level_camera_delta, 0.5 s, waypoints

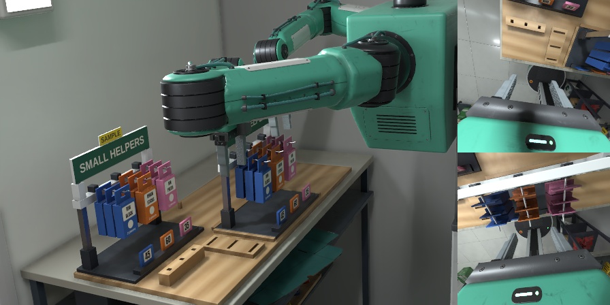R 109 456 1670, 7 100 -6, 47 1 88, 72. L -24 448 1356, 0 100 1, 47 0 88, 72. Base. Camera 724, -2 29 96, 100 8 0

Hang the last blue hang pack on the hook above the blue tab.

R583496616505500506500 L500500501 B500500500
